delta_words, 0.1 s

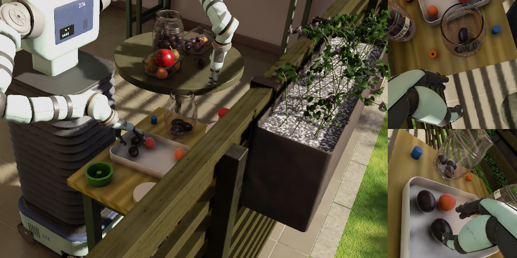R -164 882 1138, 0 100 0, 94 0 35, 47, tips 14 40 102, 19 100 99, 3 99 103. L 123 720 1413, -6 68 73, -2 -73 68, 50, tips 13 -38 102, 19 -101 98, 3 -99 104. Base. Camera 939, 4 58 82, 100 -8 0

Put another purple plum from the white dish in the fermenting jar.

R down 21 away 1 cw 1 close 1t500500499i500501499m500500500 L right 0 open 1t501499500i500500500m500500500 B500500500
